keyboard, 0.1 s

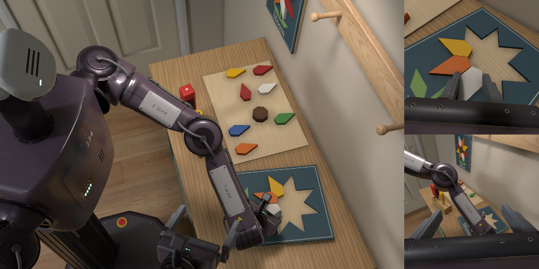R -22 853 309, 37 39 84, 93 -14 -35, 110. L 171 1302 503, 46 70 54, 76 0 -65, 41. Base. Camera 1340, -3 86 52, 100 4 0

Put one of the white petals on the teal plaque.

L> x39
